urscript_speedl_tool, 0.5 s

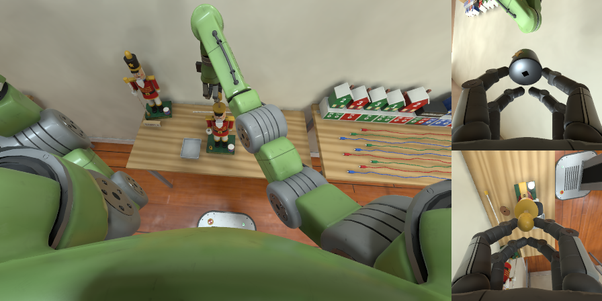R -45 510 484, 0 100 0, -21 0 -98, 20, tips 18 -19 146, 18 17 146, -18 7 143, -18 -6 143. L -200 62 354, 67 30 68, -74 20 64, 52, tips 18 31 147, 18 -36 147, -18 -11 142, -18 11 142. Base. Camera 939, 0 90 43, 100 0 0

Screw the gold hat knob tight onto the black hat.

speedl(in_tool([-0.001, -0.001, -0.010, 0.00, 0.00, 0.00]), a=5) # right
rq_move(244) # right
set_thumb([0.000, 0.000, 0.000]) # right
set_index([0.000, 0.000, 0.000]) # right
set_middle([0.000, 0.000, 0.000]) # right
set_ring([0.000, 0.000, 0.000]) # right
speedl(in_tool([0.000, 0.000, 0.000, 0.00, 0.00, 0.00]), a=5) # left
rq_move(180) # left
set_thumb([0.000, 0.000, 0.000]) # left
set_index([0.000, 0.000, 0.000]) # left
set_middle([0.000, 0.000, 0.000]) # left
set_ring([0.000, 0.000, 0.000]) # left
set_base([0.000, 0.000, 0.000])
